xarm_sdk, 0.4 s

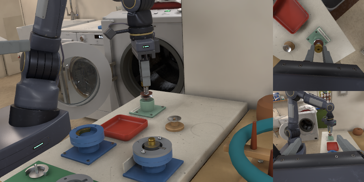R 400 -115 274, -18 97 -15, 98 17 -3, 110. L 440 270 95, 1 0 -100, -72 69 0, 23. Camera 975 -436 368, -60 74 -32, 79 60 -8
right.set_servo_cartesian([399.5, -114.9, 273.7, -168.8, -81.3, 88.9])
right.set_gripper_position(850)
left.set_servo_cartesian([439.6, 270.2, 94.8, -179.8, 0.6, -133.8])
left.set_gripper_position(181)

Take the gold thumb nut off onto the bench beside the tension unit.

right.set_servo_cartesian([399.3, -115.1, 273.8, -169.1, -81.3, 89.2])
left.set_servo_cartesian([438.1, 269.8, 96.3, -179.5, -0.1, -79.0])
left.set_gripper_position(0)
